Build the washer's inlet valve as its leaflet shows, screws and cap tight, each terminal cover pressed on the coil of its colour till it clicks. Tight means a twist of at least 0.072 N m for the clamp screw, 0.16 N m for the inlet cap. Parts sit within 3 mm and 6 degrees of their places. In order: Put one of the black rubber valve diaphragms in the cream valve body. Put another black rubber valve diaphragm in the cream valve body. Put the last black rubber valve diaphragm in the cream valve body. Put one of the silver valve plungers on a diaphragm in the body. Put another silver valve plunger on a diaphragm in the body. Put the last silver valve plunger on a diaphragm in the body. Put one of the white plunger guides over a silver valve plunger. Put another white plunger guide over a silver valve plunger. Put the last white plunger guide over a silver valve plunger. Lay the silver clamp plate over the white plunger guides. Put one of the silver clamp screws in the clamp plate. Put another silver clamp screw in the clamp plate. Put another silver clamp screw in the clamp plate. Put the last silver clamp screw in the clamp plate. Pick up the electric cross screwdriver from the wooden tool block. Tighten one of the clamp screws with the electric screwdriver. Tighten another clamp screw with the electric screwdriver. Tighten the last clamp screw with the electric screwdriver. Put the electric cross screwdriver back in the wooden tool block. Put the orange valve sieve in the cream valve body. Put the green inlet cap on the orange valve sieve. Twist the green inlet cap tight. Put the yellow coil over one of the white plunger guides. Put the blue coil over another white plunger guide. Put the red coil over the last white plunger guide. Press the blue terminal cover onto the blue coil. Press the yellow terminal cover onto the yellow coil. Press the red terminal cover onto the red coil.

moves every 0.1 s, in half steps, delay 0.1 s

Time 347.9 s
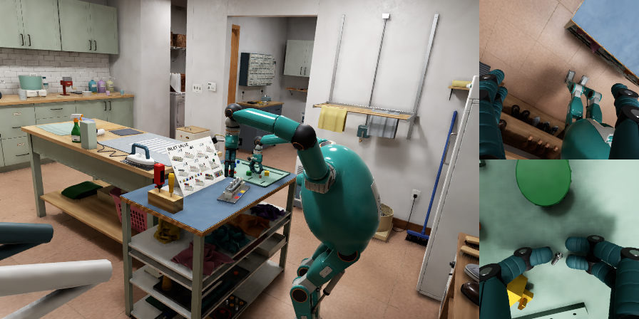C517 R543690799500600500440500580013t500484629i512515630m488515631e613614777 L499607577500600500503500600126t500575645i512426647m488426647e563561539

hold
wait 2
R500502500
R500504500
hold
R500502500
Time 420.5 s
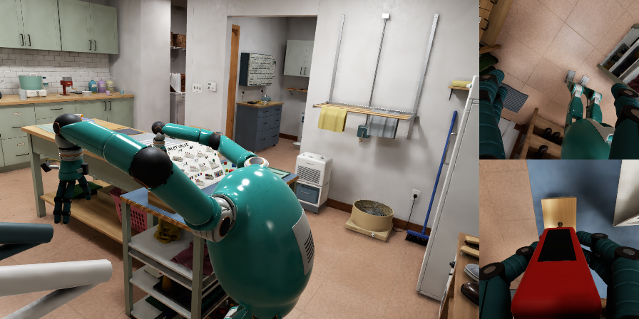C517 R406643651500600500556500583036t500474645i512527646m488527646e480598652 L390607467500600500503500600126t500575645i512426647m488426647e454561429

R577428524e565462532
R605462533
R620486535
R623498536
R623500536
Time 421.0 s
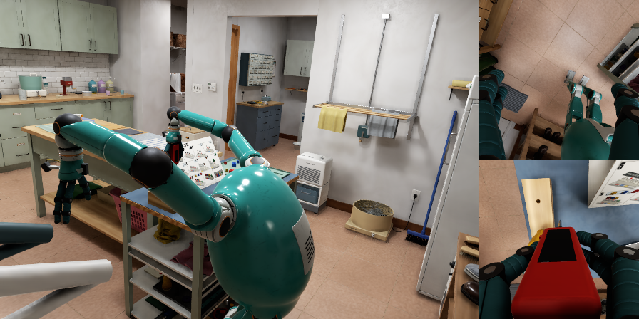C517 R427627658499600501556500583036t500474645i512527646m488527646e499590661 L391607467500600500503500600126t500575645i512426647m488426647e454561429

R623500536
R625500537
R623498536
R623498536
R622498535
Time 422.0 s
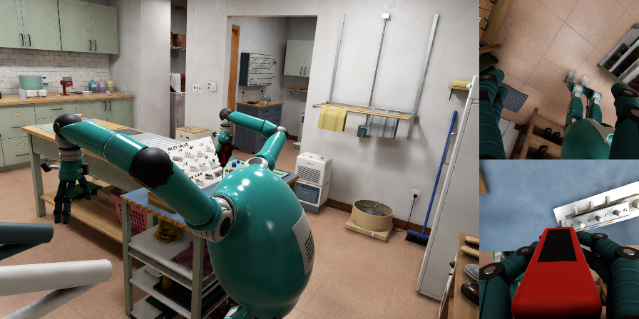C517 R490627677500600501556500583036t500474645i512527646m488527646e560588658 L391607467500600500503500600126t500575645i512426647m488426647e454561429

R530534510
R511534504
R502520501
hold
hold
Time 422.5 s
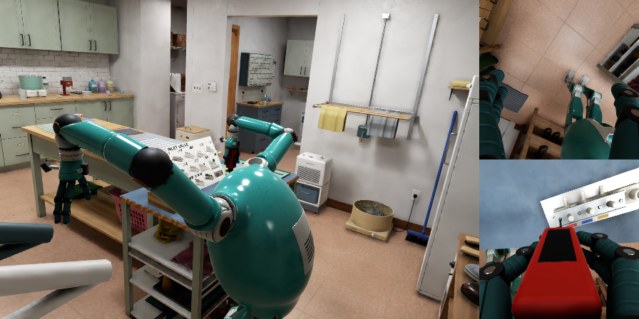C517 R498635680500600500556500583036t500474645i512527646m488527646e568588654 L390607467500600500503500600126t500575645i512426647m488426647e454561429

hold
R501504498501500503500
R503510499502500505500
R504510500503500503500
R504510500503500503500
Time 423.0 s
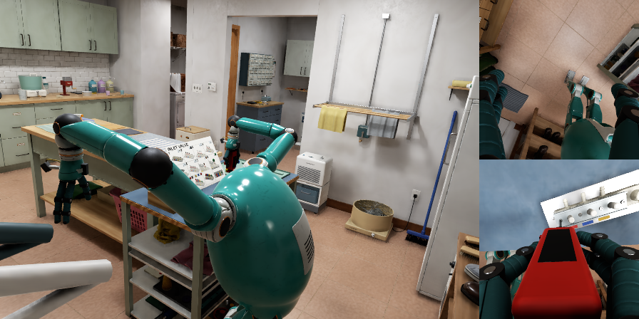C517 R498637679498600502556500583036t500474645i512527646m488527646e569588653 L390607467500600500503500600126t500575645i512426647m488426647e454561429

R503512499
R502510501
R500512500
hold
hold
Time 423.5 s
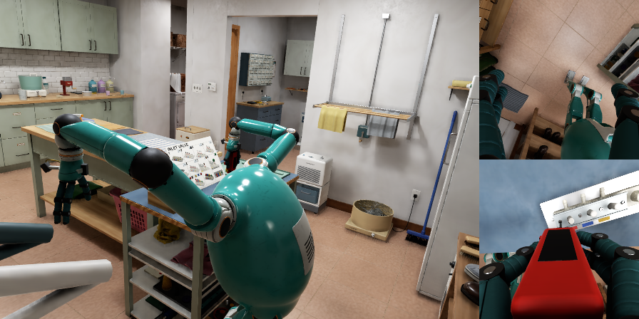C517 R499638679496600503556500583035t500474644i512527646m488527646e571588652 L391607467500600500503500600126t500575645i512426647m488426647e454561429

hold
hold
hold
hold
R501512503
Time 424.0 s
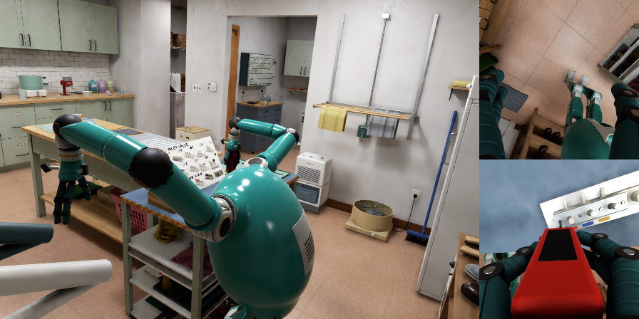C517 R499638679496600503556500583035t500474644i512527646m488527646e571588652 L391607467500600500503500600126t500575645i512426647m488426647e454561429

hold
R500512500
R500512500
hold
R502514501
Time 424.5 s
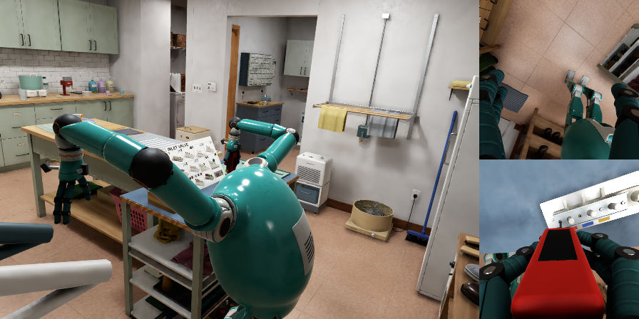C517 R499638679496600503556500583035t500474644i512527646m488527646e571588652 L391607467500600500503500600126t500575645i512426647m488426647e454561429

hold
Rt500523492m500479494
R499512502
hold
hold
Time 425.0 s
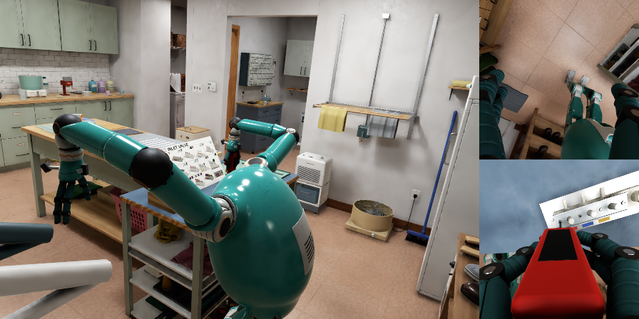C517 R499638679496600503556500583036t500474644i512527646m488527646e571588652 L391607467500600500503500600126t500575645i512426647m488426647e454561429

R502514501
hold
hold
hold
hold
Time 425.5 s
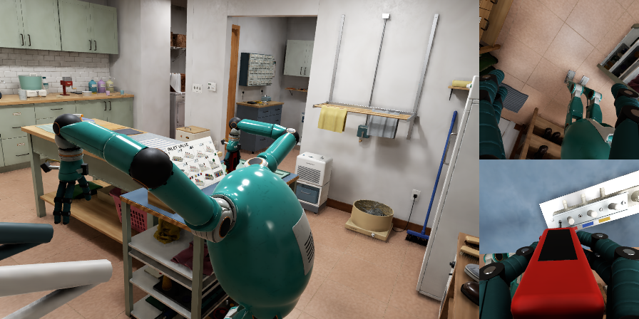C517 R499639679496600503556500583036t500474644i512527646m488527646e571588652 L391607467500600500503500600126t500575645i512426647m488426647e454561429

hold
R500514500
hold
hold
hold
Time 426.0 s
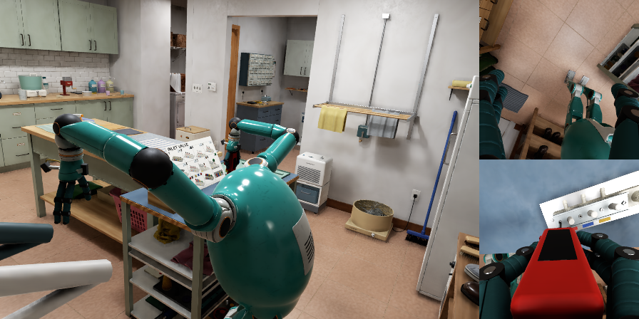C517 R499639679496600503556500583036t500474644i512527646m488527646e571588652 L391607467500600500503500600126t500575645i512426647m488426647e454561429

hold
R502514501
hold
R504514501
hold
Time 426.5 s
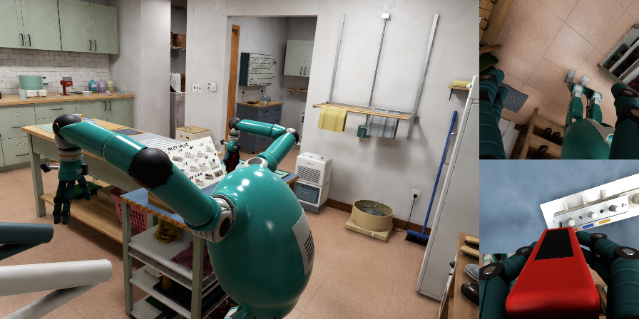C517 R498639679496600503555499584036t500474645i512526646m488527646e571588652 L390607467500600500503500600126t500575645i512426647m488426647e454561429

hold
hold
hold
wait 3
R502506501
R502496501
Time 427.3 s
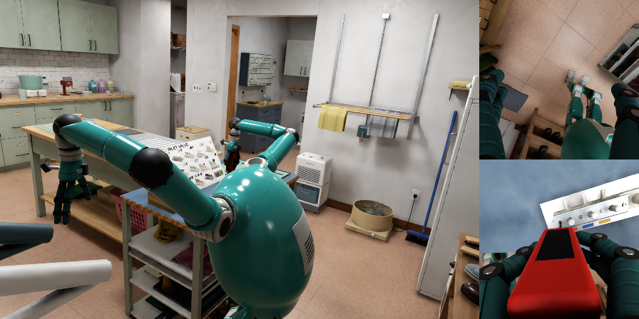C517 R499639679496600503555500584036t500474645i512526646m488527646e571588652 L390607467500600500503500600126t500575645i512426647m488426647e454561429

R502488501
R502480501
R500478500
Rt500526490
hold
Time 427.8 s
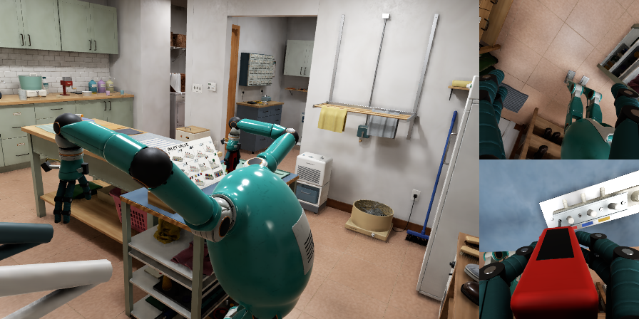C517 R499638680497600502555500583036t500473645i512526647m488527647e571588652 L390607467500600500503500600126t500575645i512426647m488426647e454561429

hold
R501462503
R504442510
R513448531500504500500
R523480550499504497500
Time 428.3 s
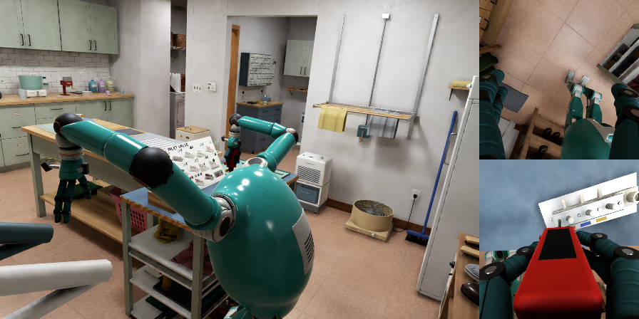C517 R499632681496600503556500583036t500474645i512527647m488527647e570587652 L390606467500600500503500600126t500575645i512426647m488426647e454561429

R522512552499504497500
R517530539499502497500
R509536521
R504532506
R503518499
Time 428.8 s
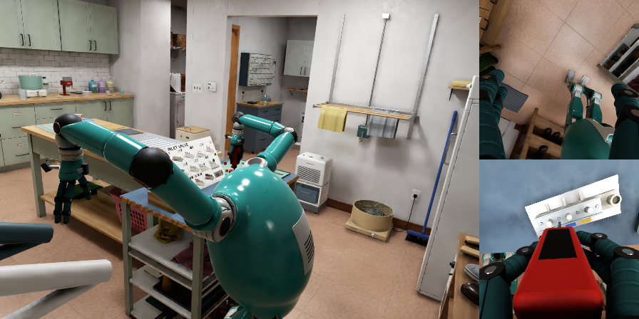C517 R503634692498600501558500582036t500474645i512527647m488527647e569587653 L391607467500600500504500600126t500575645i512426647m488426647e454561429

hold
R500498500
hold
hold
R500496500501500503500
R498494499502498505500
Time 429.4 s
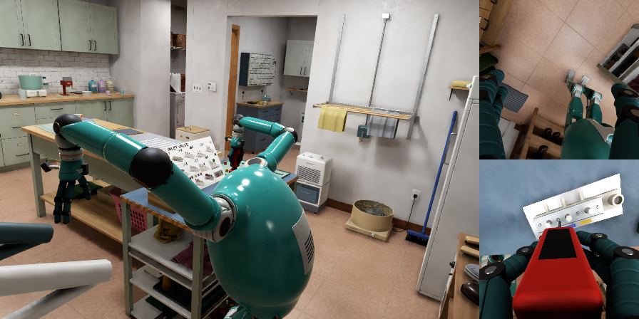C517 R504637692498600502558500582036t500474645i512527647m488527647e569587653 L390607467500600500503500600126t500575645i512426647m488426647e454561429

R498494499
hold
hold
R498504499499498502500
R498512499501498503500
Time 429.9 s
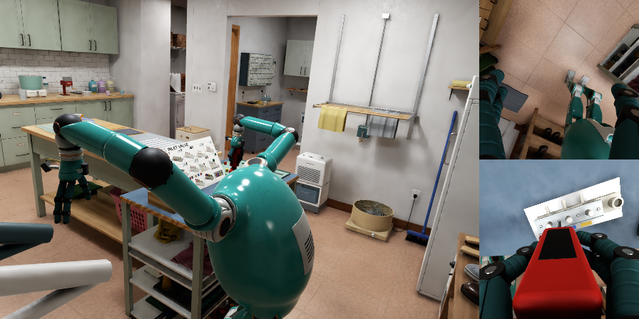C517 R503636692495600503557501582036t500474645i512527647m488527647e570587652 L390607467500600500503500600126t500575645i512426647m488426647e454561429

R500514500e504508501
R501518498
R500514500
R501514503
R501514503
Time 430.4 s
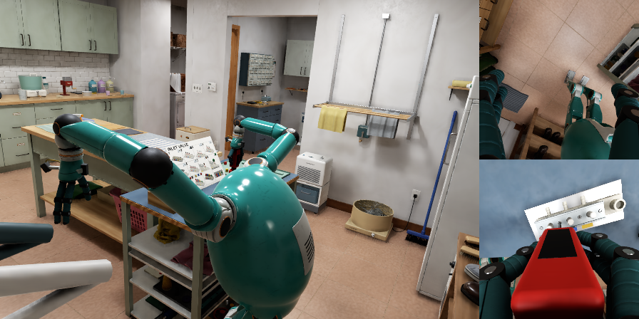C517 R503637692494600504556501583035t500474645i512527647m488527647e571588652 L391607467500600500503500600126t500575645i512426647m488426647e454561429

hold
hold
hold
hold
hold
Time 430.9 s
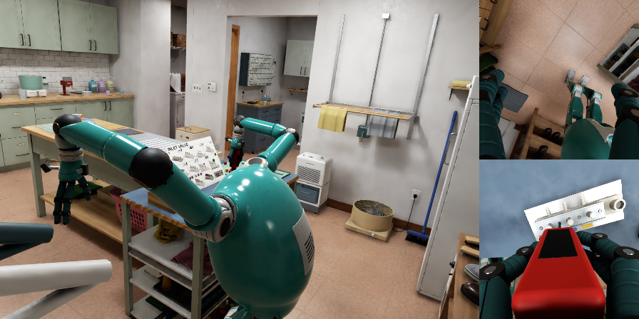C517 R503638692494600504556501583035t500474645i512527647m488527647e571588652 L391607467500600500503500600126t500575645i512426647m488426647e454561429

hold
R500514500
hold
hold
R501514503
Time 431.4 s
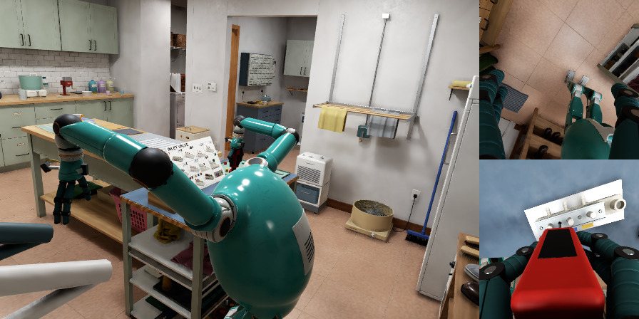C517 R503638692494600504556501583035t500474645i512527647m488527647e571588652 L391607467500600500503500600126t500575645i512426647m488426647e454561429

hold
hold
hold
hold
R500514500
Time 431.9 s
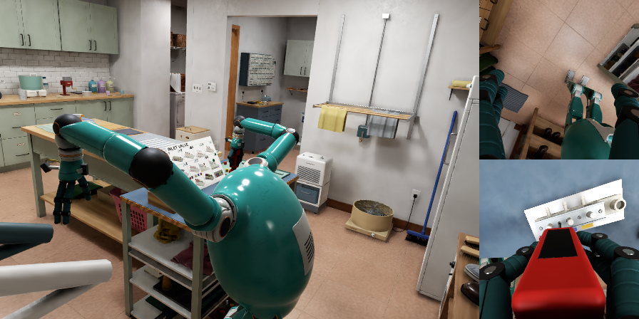C517 R503638692494600503556501583035t500474645i512527647m488527647e571588652 L391607467500600500503500600126t500575645i512426647m488426647e454561429

hold
hold
R501514503
hold
hold
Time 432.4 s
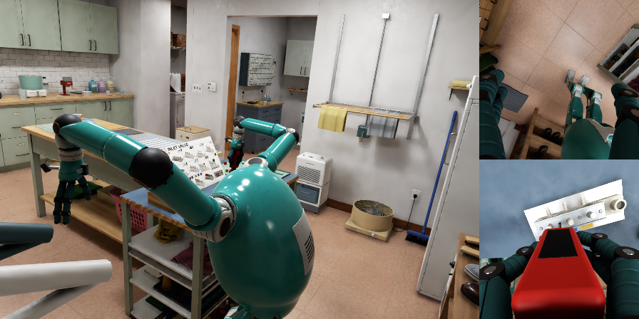C517 R503638692494600504556501583035t500474645i512527647m488527647e571588652 L391607467500600500503500600126t500575645i512426647m488426647e454561429

hold
hold
R502514501
hold
R500514500
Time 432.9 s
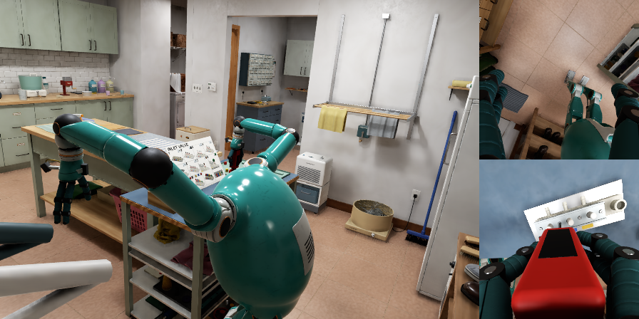C517 R503638692494600504556501583035t500474645i512527647m488527647e571588652 L391607467500600500503500600126t500575645i512426647m488426647e454561429

hold
hold
R501514503
hold
R502514501
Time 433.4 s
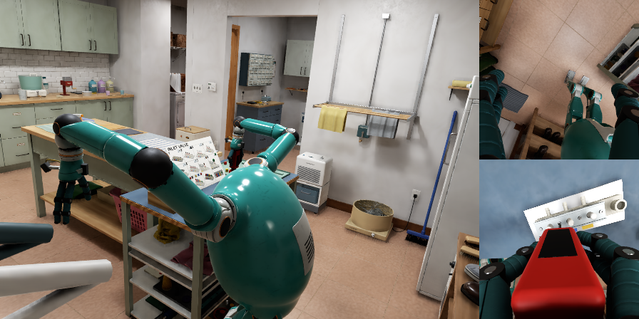C517 R503639692494600504556501583035t500474645i512527647m488527647e571588652 L391607467500600500503500600126t500575645i512426647m488426647e454561429

hold
R502514501
hold
hold
hold
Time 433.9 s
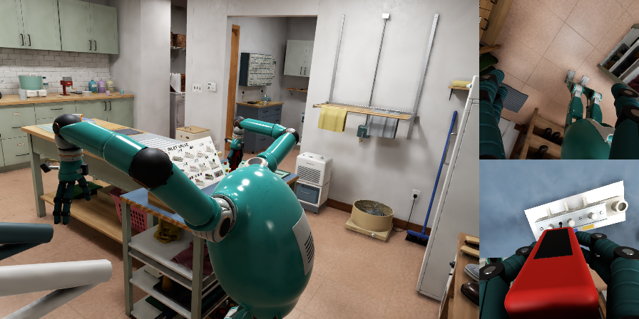C517 R502639691494600504554501584036t500473645i512525646m488527646e571588652 L390607467500600500503500600126t500575645i512426647m488426647e454561429

R503514503
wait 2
R503502503
R503488503
R503476503
R502466501
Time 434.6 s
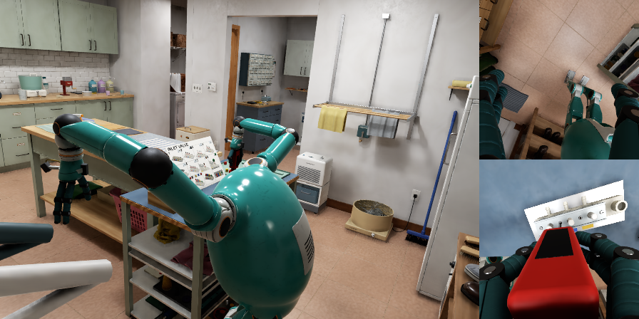C517 R503638692494600503554501584036t500473645i512526646m488527647e570588652 L390607467500600500503500600126t500575645i512426647m488426647e454561429

R500464500
hold
hold
R501496496
hold
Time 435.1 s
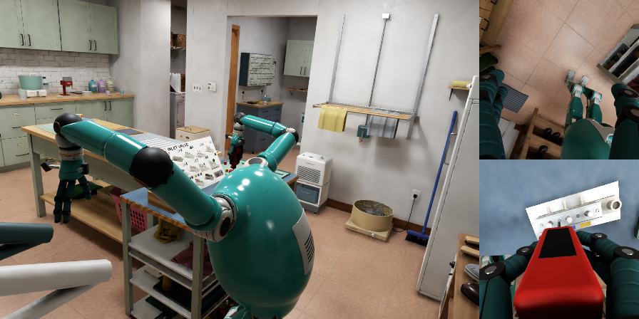C517 R503633692494600503556501583036t500474645i512526647m488527647e570588652 L391607467500600500503500600126t500575645i512426647m488426647e454561429

hold
R502502501
R502502501
hold
hold
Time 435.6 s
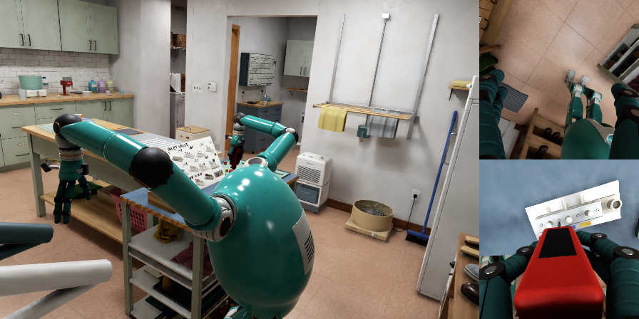C517 R503634692494600503556501583036t500474645i512526647m488527647e570588652 L391607467500600500503500600126t500575645i512426647m488426647e454561429

hold
hold
R501476503
R504458510
R513462533
R521480551
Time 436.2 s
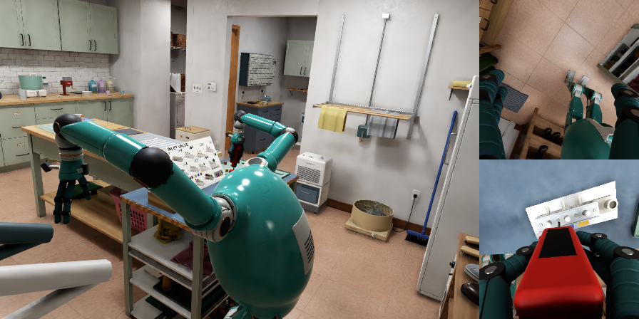C517 R503630693494600503556501583036t500474645i512526647m488527647e569587653 L390607467500600500503500600126t500575645i512426647m488426647e454561429

R521506549
R515528534499498497500
R508534518
R502530505
R500516500
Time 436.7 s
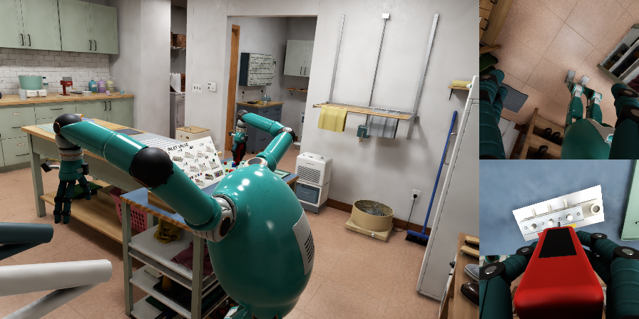C517 R507633703495600502555501583036t500474645i512526647m488527647e567587654 L390607467500600500503500600126t500575645i512426647m488426647e454561429

R501504498
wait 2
R500498500
hold
R500496500
R499494497
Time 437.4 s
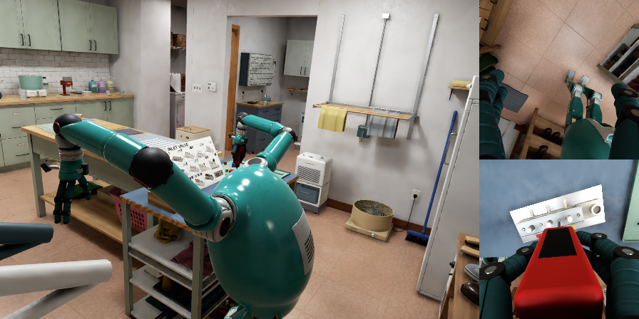C517 R508635704495600502555501583036t500474645i512526647m488527647e567587654 L390607467500600500503500600126t500575645i512426647m488426647e454561429

hold
hold
hold
R499506502504502501500
R497512501505502504500e510506497
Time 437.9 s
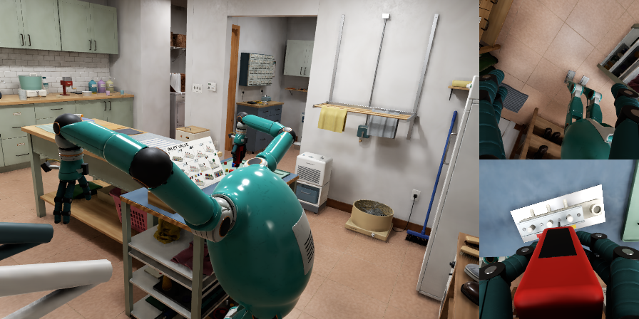C517 R507635703495600503556501583036t500474645i512526647m488527647e567587654 L390607467500600500503500600126t500575645i512426647m488426647e454561429

R499516502504502501500
R500514500
R500512500
R500512500
hold
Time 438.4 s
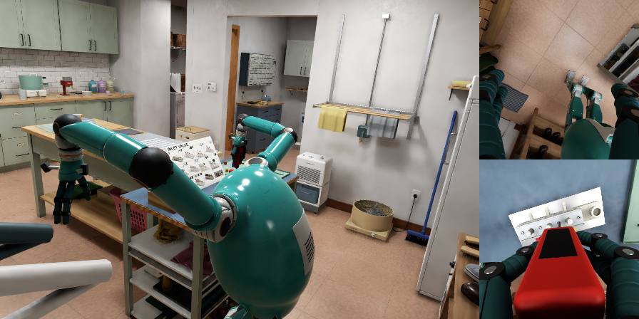C517 R507637703493600506557499582035t500474645i512526647m488527647e569588653 L391607467500600500504500600126t500575645i512426647m488426647e454561429

hold
hold
hold
R501512503
R501514503
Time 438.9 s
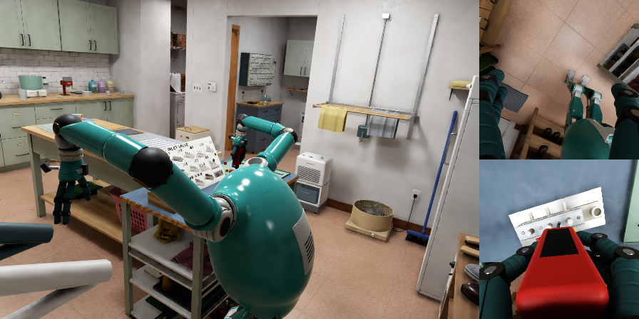C517 R507637703493600505557499582035t500474645i512526646m488527647e569588653 L390607467500600500503500600126t500575645i512426647m488426647e454561429

hold
hold
R499514502
hold
hold
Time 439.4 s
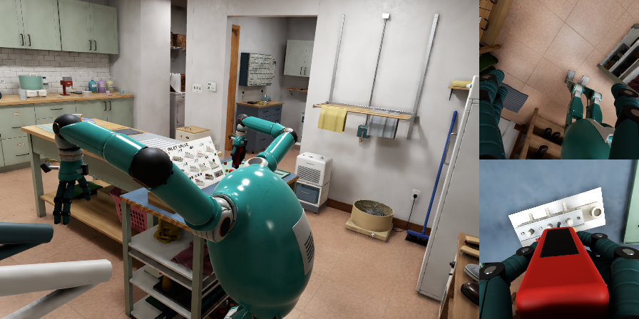C517 R507637704493600505557499582035t500474645i512526646m488527647e569588654 L390607467500600500503500600126t500575645i512426647m488426647e454561429

R502514501
R500514500
hold
R501514503
R501514503
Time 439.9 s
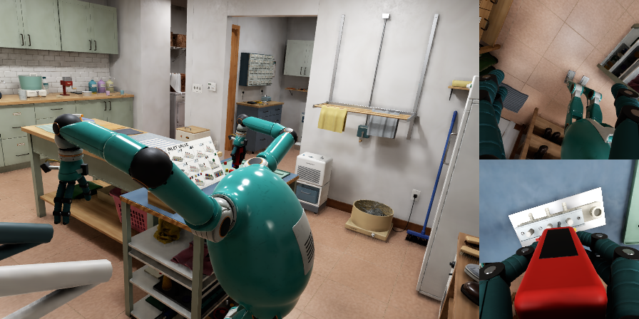C517 R507637703493600505557499582035t500474645i512526646m488527647e569588653 L390607467500600500503500600126t500575645i512426647m488426647e454561429

hold
R500514500
hold
R501514503
hold
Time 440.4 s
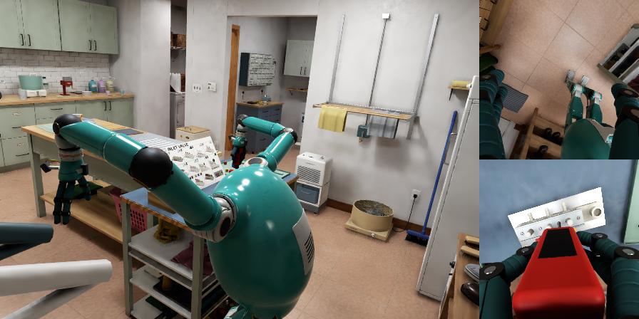C517 R507638704493600506557499582035t500474645i512526646m488527646e569588653 L391607467500600500503500600126t500575645i512426647m488426647e454561429

R500514500
hold
R501514503
hold
R500516500
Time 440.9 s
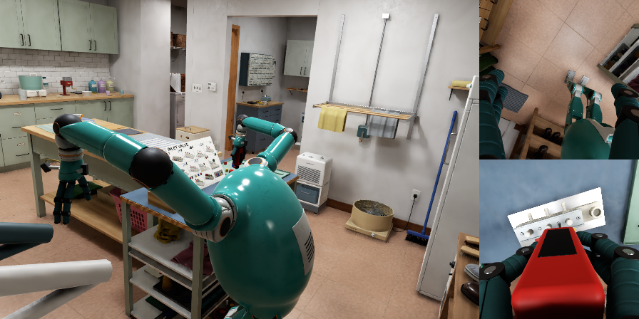C517 R507638704493600506557499582035t500474645i512526646m488527646e569588653 L391607467500600500503500600126t500575645i512426647m488426647e454561429

hold
R502514501
hold
hold
hold
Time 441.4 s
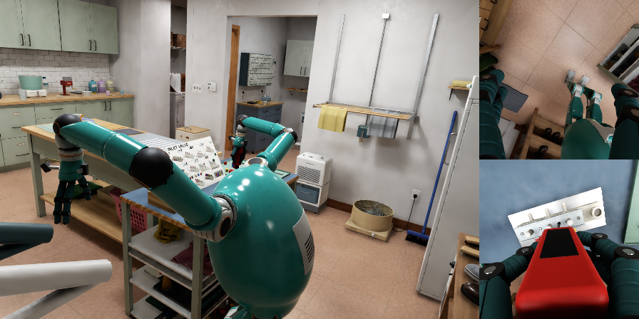C517 R507638703493600505557499582035t500474645i512526646m488527647e569588653 L391607467500600500503500600126t500575645i512426647m488426647e454561429

R501516503
hold
hold
hold
R500514500
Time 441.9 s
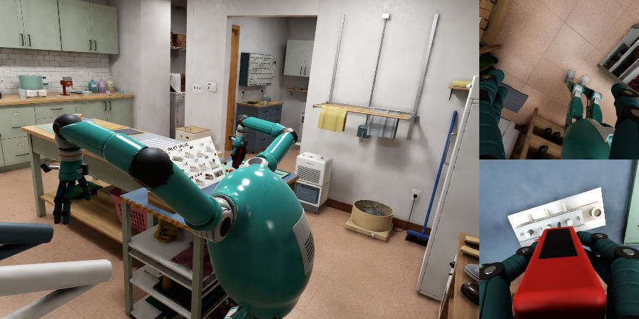C517 R507638704493600506557499582035t500474645i512526646m488527646e569588653 L391607467500600500503500600126t500575645i512426647m488426647e454561429

hold
hold
hold
hold
hold
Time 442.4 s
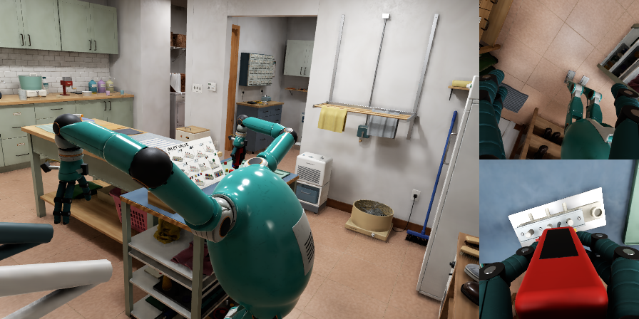C517 R507638703493600505557499582035t500474645i512526646m488527646e569588653 L391607467500600500503500600126t500575645i512426647m488426647e454561429

R501516503
hold
hold
hold
hold
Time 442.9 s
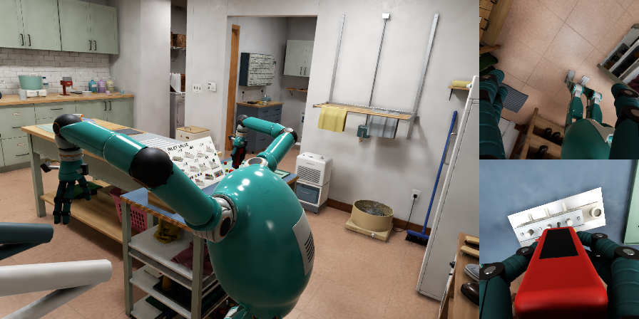C517 R507638704493600506557499582035t500474645i512526646m488527646e569588653 L391607467500600500503500600126t500575645i512426647m488426647e454561429

hold
hold
hold
hold
R500514500
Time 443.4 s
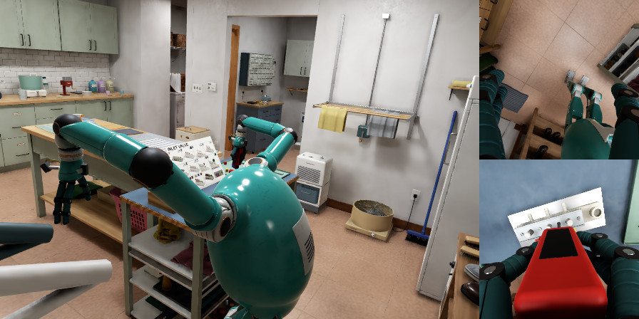C517 R507638704493600506557499582035t500474645i512526646m488527646e569588653 L391607467500600500503500600126t500575645i512426647m488426647e454561429

hold
hold
hold
hold
hold
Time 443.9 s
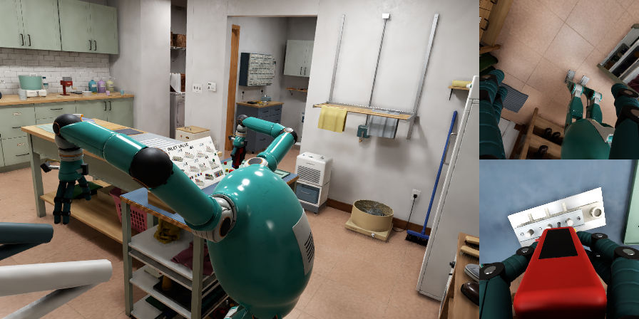C517 R507638704493600506557499582035t500474645i512526646m488527646e569588653 L391607467500600500503500600126t500575645i512426647m488426647e454561429

R501516503
hold
hold
hold
hold
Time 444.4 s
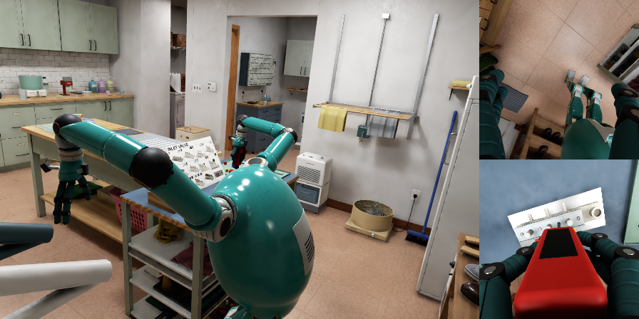C517 R507638704493600506557499582035t500474645i512526646m488527646e569588653 L391607467500600500503500600126t500575645i512426647m488426647e454561429

hold
hold
R500514500
hold
hold
